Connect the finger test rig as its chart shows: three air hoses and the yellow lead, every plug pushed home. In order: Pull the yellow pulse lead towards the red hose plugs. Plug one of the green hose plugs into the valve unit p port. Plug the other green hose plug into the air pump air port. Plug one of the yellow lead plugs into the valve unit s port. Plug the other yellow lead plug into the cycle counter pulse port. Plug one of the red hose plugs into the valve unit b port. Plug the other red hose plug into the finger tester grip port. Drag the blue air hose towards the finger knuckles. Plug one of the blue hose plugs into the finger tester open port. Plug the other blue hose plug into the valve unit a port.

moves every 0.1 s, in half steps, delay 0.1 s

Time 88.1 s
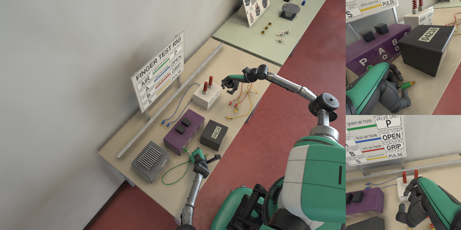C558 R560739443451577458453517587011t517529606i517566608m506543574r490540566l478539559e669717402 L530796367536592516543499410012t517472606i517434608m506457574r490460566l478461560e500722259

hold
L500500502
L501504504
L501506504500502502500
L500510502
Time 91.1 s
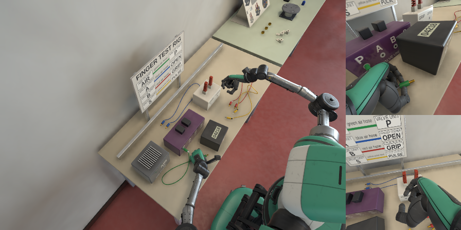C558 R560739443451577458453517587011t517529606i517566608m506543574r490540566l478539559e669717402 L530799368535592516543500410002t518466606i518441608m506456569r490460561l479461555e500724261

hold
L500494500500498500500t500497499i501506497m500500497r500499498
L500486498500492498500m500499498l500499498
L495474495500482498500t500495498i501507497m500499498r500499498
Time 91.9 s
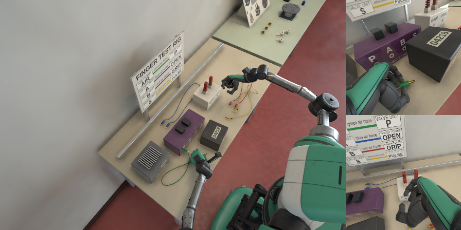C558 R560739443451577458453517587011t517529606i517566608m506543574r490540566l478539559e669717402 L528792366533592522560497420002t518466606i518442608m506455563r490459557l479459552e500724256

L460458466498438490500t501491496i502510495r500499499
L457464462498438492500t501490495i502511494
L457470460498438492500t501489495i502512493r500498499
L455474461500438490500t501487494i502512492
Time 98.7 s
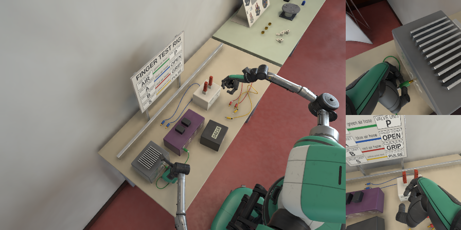C558 R560739443451577458453517587011t517529606i517566608m506543574r490540566l478539559e669718402 L479790349502579562561450562002t519466606i518443608m506455563r490457556l478458551e501729251

Lt501490495i502510495
L498498500t501488493i502512493
L498494500t501486492i502513492
L498490500t502486492i503513492
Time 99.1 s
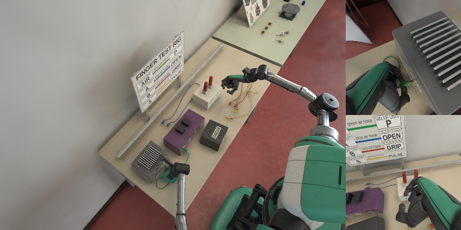C558 R560739443451577458453517587011t517529606i517566608m506543574r490540566l478539559e669718402 L479790349502579562561450562002t518466606i518443608m506455563r490457556l478458551e501729251

L498492502
L497494505t502486493
L493496506
L492496508
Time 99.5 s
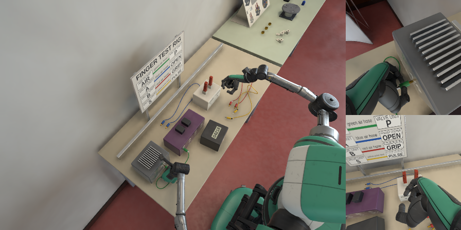C558 R560739442451577458453517587011t517529606i517566608m506543574r490540566l478539559e669718402 L479789349502579562561450562002t518465606i518443608m506455563r490457556l478458551e501729251

hold
hold
hold
Lt503480488i504520486
L493496508t504477485i505522483
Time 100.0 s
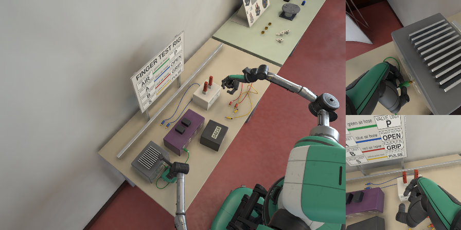C558 R560739442451577458453517587011t517529606i517566608m506543574r490540566l478539559e669718402 L478789349502579562561450562001t517465606i518443608m506455563r490457556l478458551e501729252

L492496510t504476484i506523482
L489496515500500502500
L487496517493500508500
L487494515483500514500
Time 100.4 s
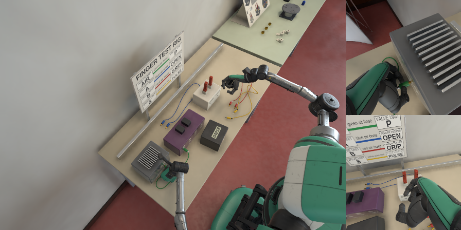C558 R560739442451577458453517587011t517529606i517566608m506543574r490540566l478539559e669718402 L477789350500580560561452563001t517465606i518442608m506455563r490457556l478458551e501729254

L485494518478500519500
L483494518478500519500
L483496518478500519500
L485496516478500519500
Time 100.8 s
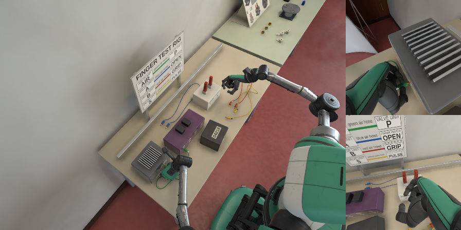C558 R561738442451577459453517587011t517529606i517566608m506543574r490540566l478539559e669718402 L477789350490588546566471570001t514464605i518442609m506455563r490457556l478458551e502727263

L485496516478500519500
L485496516478502519500
L485496516478502519500
L485496514480500519500
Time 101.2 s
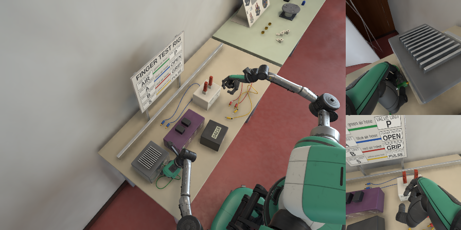C558 R561738442451577459453517587011t517529606i517566608m506543574r490540566l478539559e669718402 L476789350479592532568491572000t514464605i518442609m506455563r490457556l478458551e504726271

L487498513487500513500
hold
hold
L488498513
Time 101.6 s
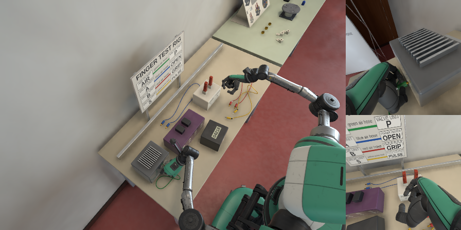C558 R561738442451577459453517587011t517529606i517566608m506543574r490540566l478539559e669718402 L476789350473593526568499573000t514464605i518442609m506455563r490457556l478458551e505726275

L493498514
L493498514503502497500
L492500512509502494500
L490498512516502488500
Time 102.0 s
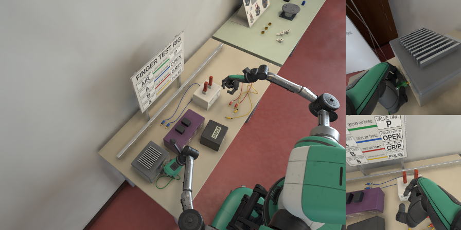C558 R560739442451577458453517587011t517529606i517566608m506543574r490540566l478539559e669718402 L476789351475593528568496573000t514464605i518442609m506455563r490457556l478458551e504726273

L490498512519502486500
L490498512521502485500
L490496512523504485500
L492494512523502483500
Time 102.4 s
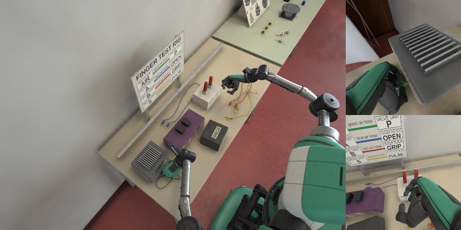C558 R560739442451577458453517587011t517529606i517566608m506543574r490540566l478539559e669718402 L476789351483591539567481572000t514464605i518442609m506455563r490457556l478458551e503727268

L492492510523502483500
L490492510523502485500
L490492510523502485500
L492492512523502485500
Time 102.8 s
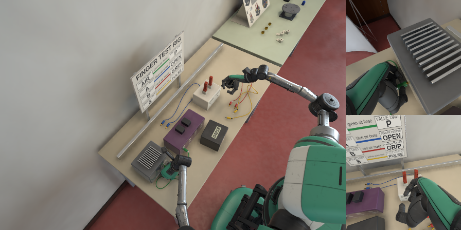C558 R560739442451577458453517587011t517529606i517566608m506543574r490540566l478539559e669718402 L476789351495584554563461567000t514464605i518442609m506455563r490457556l478458551e501728259

L492494512522502487500
L492494512515502493500
L492492512
hold
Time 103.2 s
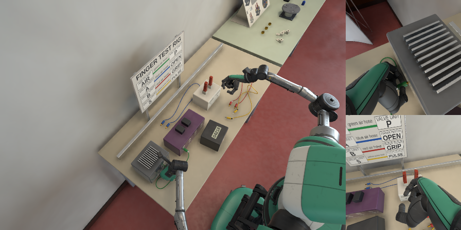C558 R560739442451577459453517587011t517529606i517566608m506543574r490540566l478539559e669718402 L476789351501579561560450563000t514464605i518442609m506455563r490457556l478458551e501729255

hold
L491496506
L490498502
L489498505497502505500
L485498507492502508500
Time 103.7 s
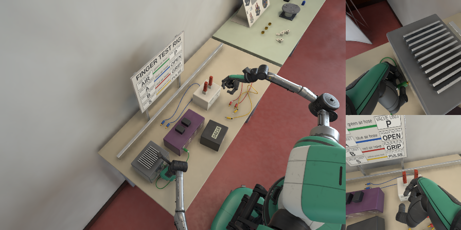C558 R561739442451577458453517587011t517529606i517566608m506543574r490540566l478539559e669717402 L476789351501579562560450562000t514464605i518442609m506455563r490457556l478458551e501729254

L486498509486500511500
L486498509483500514500
L487498507479500517500
L487496507480500519500
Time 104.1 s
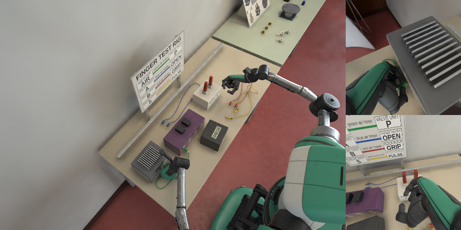C558 R561739442451577459453517587011t517529606i517566608m506543574r490540566l478539559e669718402 L476789351495585553564462567000t514464605i518442609m506455563r490457556l478458551e501728260

L487496507480500519500
L485496507479500517500
L485496507479500517500
L487496507479500517500
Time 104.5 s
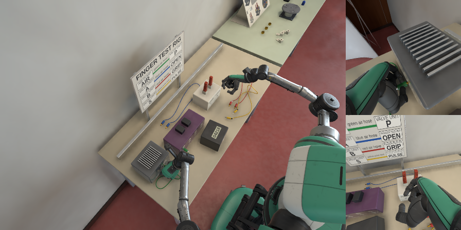C558 R561739442451577458453517587011t517529606i517566608m506543574r490540566l478539559e669718402 L476789351485590540567480571000t514464605i518442609m506455563r490457556l478458551e503727268

L487496507479500517500
L487498507479500517500
L487498505486500511500
L485498505
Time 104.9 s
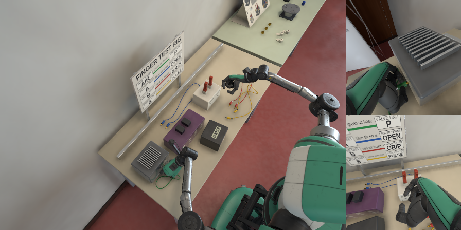C558 R561739442451577458453517587011t517529606i517566608m506543574r490540566l478539559e669718402 L476789351474593527569498573000t515464605i518442609m506455563r490457556l478458551e505726274

hold
hold
L496500501t503488494i503514492
L505500495t500499500i500501500
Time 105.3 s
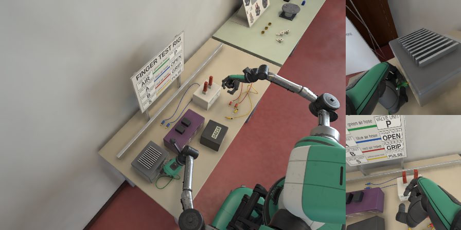C558 R561739442451577458453517587011t517529606i517566608m506543574r490540566l478539559e669718402 L476789351473593526568499573001t515464605i518442609m506455563r490457556l478458551e505726274

L505502495t500501500i500499500
L503502497t499502500i500498500
Lt499502500i500498499
L503500495t499503499i500498499
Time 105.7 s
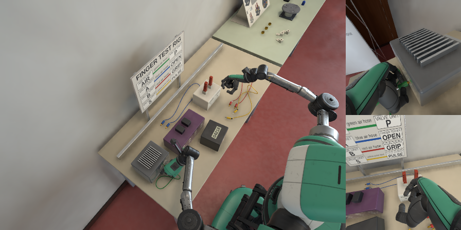C558 R560739443451577458453517587011t517529606i517566608m506543574r490540566l478539559e669718402 L476789350473593526569499573004t515467606i518440609m506455563r490457556l478458551e504726274

L512496489t500507500i499493499m500501504r500502503l500502502
L519490486t501508501i499494499m500502507r500501503l501503503e493490487
L516490488t502505501i499496499m500502508r500502507l501502505e494488491
Lt502500501m500500506r500500504l500501503
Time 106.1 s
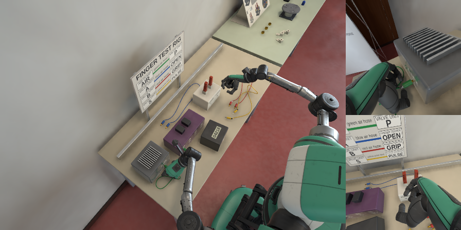C558 R560739443451577458453517587011t517529606i517566608m506543574r490540566l478539559e669717402 L479788348473593526569499573014t516474606i517434608m506457569r490458560l479461554e503725272

Lt502497500i500501500m500499504r500500502l500500502
Lm500499503r500500502l500500502
L500500502500498500500
L495504505502488502500
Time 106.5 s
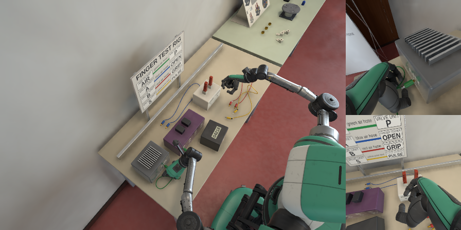C558 R560739443451577458453517587011t517529606i517566608m506543574r490540566l478539559e669717402 L479788348473593526569499573012t517472606i517434608m506456573r490459563l478461557e503724272

L492508510502480502500r500500502l500500502
L493508508500484502500
L497502505
Lr500501501
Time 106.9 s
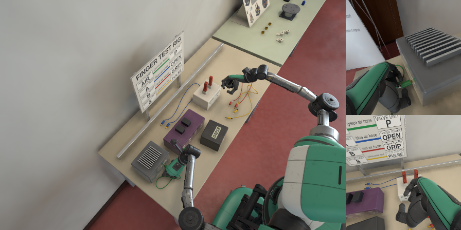C558 R560739443451577458453517587011t517529606i517566608m506543574r490540566l478539559e669717402 L478789349470592524561500579011t518471606i517434608m506456574r490459565l478461559e505726276

hold
hold
hold
Lt500495500i501505500
hold
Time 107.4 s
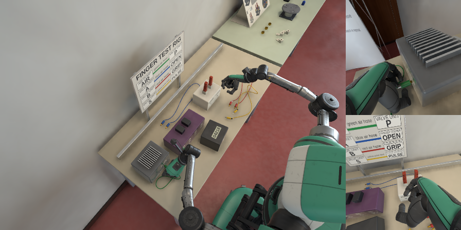C558 R560739443451577458453517587011t517529606i517566608m506543574r490540566l478539559e669717402 L478789349470592524561500579010t518471606i518435608m506456574r490460566l478461559e505726276

Li501505500
Li500505500
Lt500499500i500505500
Lt500503500i500501500
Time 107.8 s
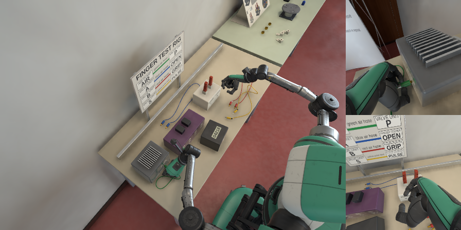C558 R560739443451577458453517587011t517529606i517566608m506543574r490540566l478539559e669717402 L478789349470592524561500579003t517467607i518441608m506456574r490460566l478461559e505726276

Lt501494496i502508495m500500499r500500499l501500499
Lt502484490i503515489m500500497r500500497l501500497
Lt503477486i505520485
Lm500500497r500500497
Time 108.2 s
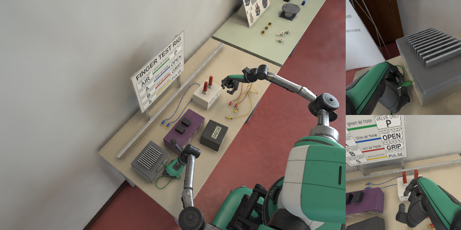C558 R560739443451577458453517587011t517529606i517566608m506543574r490540566l478539559e669717402 L478789349470592524561500579002t518466605i520442607m506456572r490460564l479461557e505726276

Lt503478486i504522484m500500497r500500497l501499498
Lm500500497l501499498
Lm500500497r500500497l501499498
Lt503478486m500500497r500500497l500500498
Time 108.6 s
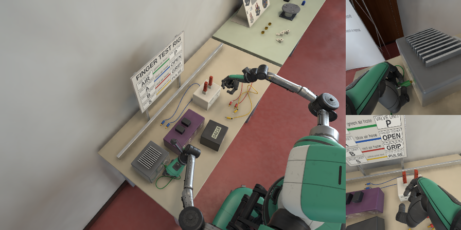C558 R560739443451577458453517587011t517529606i517566608m506543574r490540566l478539559e669717402 L478789349470592524561500579001t517465606i518442608m507456568r490460560l479460554e505726276

hold
Li505523483m500500497r500499497l500500498
L498500500
L497500503
L493500508m500499498r499499499l500499499
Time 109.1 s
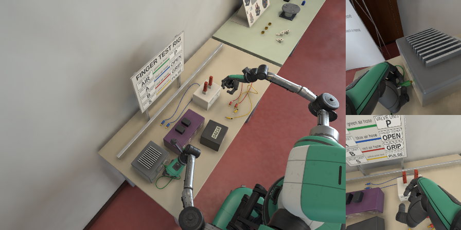C558 R560739443451577458453517587011t517529606i517566608m506543574r490540566l478539559e669717402 L478789349470592524561500579001t517465606i518442608m507456564r490459557l479460552e505726276

L490500510505502497500
L488500513514502491500
L485498514521500485500t505479486r500498499l500499500
L483498514525500482500
